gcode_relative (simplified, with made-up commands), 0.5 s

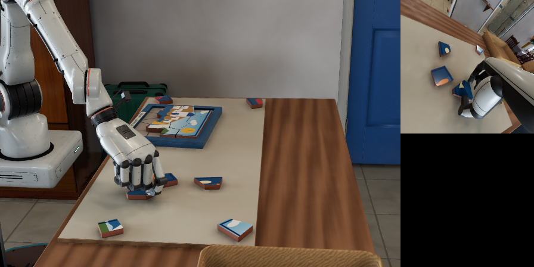R 516 -356 23, 0 0 -100, 85 -52 0, 25, tips 23 33 156, 24 97 156, 9 61 96, -13 57 86, -29 57 78. Base. Camera 847 -1635 697, -13 92 -37, 99 12 -3

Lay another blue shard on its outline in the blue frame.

G91 G1 X0.1 Y0.8 Z7.1 A0.0 B0.0 C0.0 S10.0
M100 (middle) 0.0 1.3 -5.1
M100 (ring) -0.4 1.5 -4.2
M100 (little) -1.5 1.9 -4.4
